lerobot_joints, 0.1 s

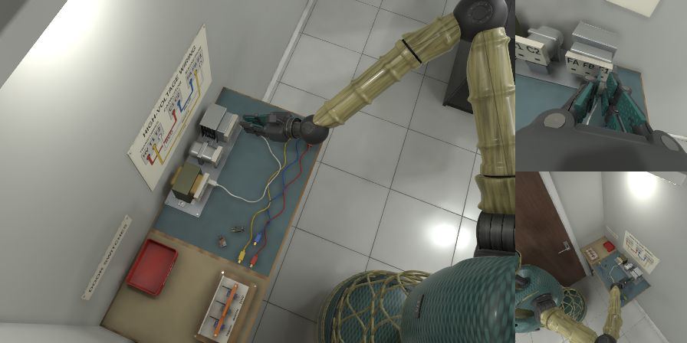R joints 136 51 19 121 12 42 119, 801 -371 79, 87 -3 -49, -3 -100 -1, 13. Torso joints 582. Camera 594 211 1229, 10 -36 -93, -94 -35 3
{"j1.pos": 136.0, "j2.pos": 51.2, "j3.pos": 18.7, "j4.pos": 121.1, "j5.pos": 12.4, "j6.pos": 42.1, "j7.pos": 118.6, "grip.pos": 11, "t1.pos": 582.2}

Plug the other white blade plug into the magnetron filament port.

{"j1.pos": 135.6, "j2.pos": 50.9, "j3.pos": 19.0, "j4.pos": 120.4, "j5.pos": 12.6, "j6.pos": 41.6, "j7.pos": 118.6, "grip.pos": 0, "t1.pos": 582.2}
